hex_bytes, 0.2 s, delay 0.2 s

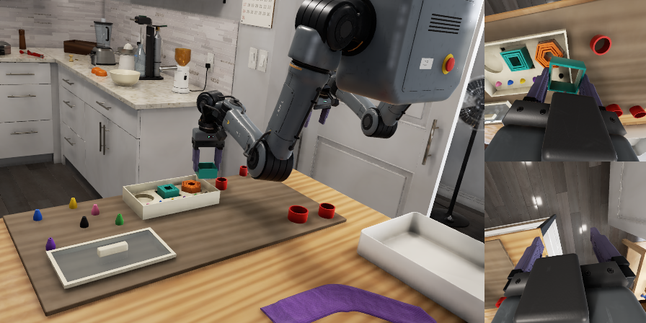R 349 424 1754, -9 98 19, 79 -5 61, 94. L -61 493 1286, 1 100 0, 95 -1 31, 59. Base. Camera 608, 4 34 94, 99 -11 0

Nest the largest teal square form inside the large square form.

8008008008008008000008015CC82480C7F66BC6C2800800800
